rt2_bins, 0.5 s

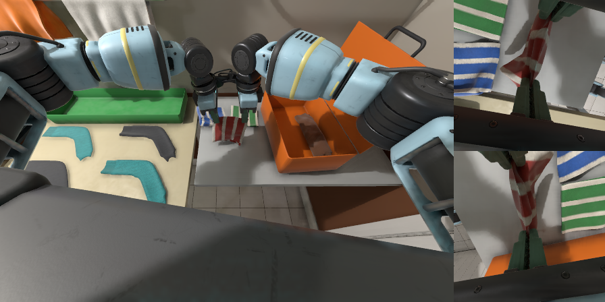R 572 11 919, -1 -3 -100, 98 19 -1, 4. L 557 111 915, 3 -18 -98, -98 -18 1, 3. Base. Head 9 57. Camera 179 11 1307, 53 9 -84, 16 -99 0

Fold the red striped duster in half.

0 152 134 125 130 119 128 255 153 135 125 129 119 128 243 128 128 128 128 128
